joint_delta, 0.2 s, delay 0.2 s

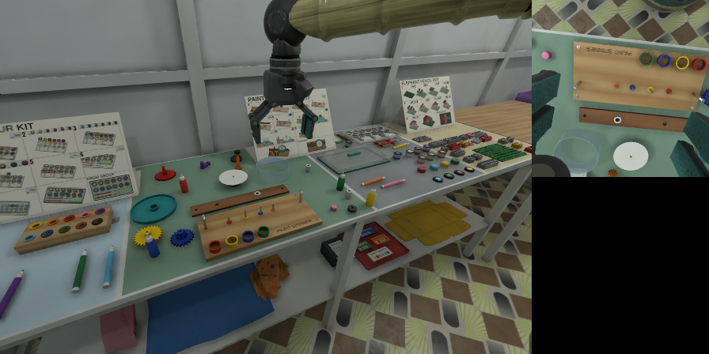R joints 152 36 47 106 -45 -82 48, 633 -169 1087, 1 0 -100, 0 100 0, 112. Torso joints 435. Base. Camera 133 -21 1305, 82 -18 -54, -21 -98 0

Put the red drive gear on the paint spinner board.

R500498500500502499501500 B564505593
